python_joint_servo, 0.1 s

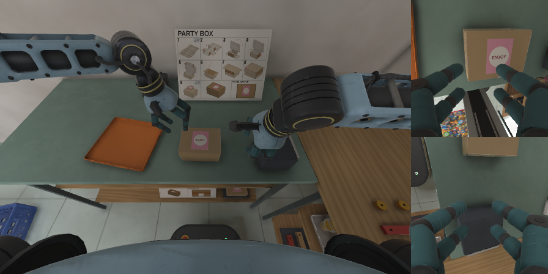R joints 109 55 -91 143 88 -88 89, 358 -137 168, 33 2 -94, 94 -1 33, 30, tips 18 -23 131, 19 23 131, -19 23 131, -19 -23 131. L joints 122 42 -115 111 -61 67 -32, 429 90 158, -1 -26 -97, -4 -96 26, 40, tips 18 28 131, 19 -28 131, -19 -28 131, -19 28 131. Torso joints 622. Base. Head 0 54. Camera 126 0 512, 58 0 -81, 0 -100 0
right.servo_j([1.895, 0.957, -1.592, 2.489, 1.536, -1.542, 1.547])
right.gripper.move(0.030)
right.move_thumb(0.018, -0.023, 0.131)
right.move_index(0.019, 0.023, 0.131)
right.move_middle(-0.019, 0.023, 0.131)
right.move_ring(-0.019, -0.023, 0.131)
left.servo_j([2.125, 0.738, -2.007, 1.946, -1.072, 1.162, -0.566])
left.gripper.move(0.040)
left.move_thumb(0.018, 0.028, 0.131)
left.move_index(0.019, -0.028, 0.131)
left.move_middle(-0.019, -0.028, 0.131)
left.move_ring(-0.019, 0.028, 0.131)
torso.move(0.622)
base.move(0.000, 0.000, 0.000)
head.move(0.001, 0.949)

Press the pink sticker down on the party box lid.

right.servo_j([1.897, 0.954, -1.591, 2.488, 1.538, -1.544, 1.547])
right.gripper.move(0.031)
right.move_index(0.019, 0.024, 0.131)
right.move_ring(-0.019, -0.024, 0.131)
left.servo_j([2.115, 0.967, -1.984, 2.000, -0.989, 1.140, -0.727])
left.move_middle(-0.019, -0.029, 0.131)
head.move(0.002, 0.948)
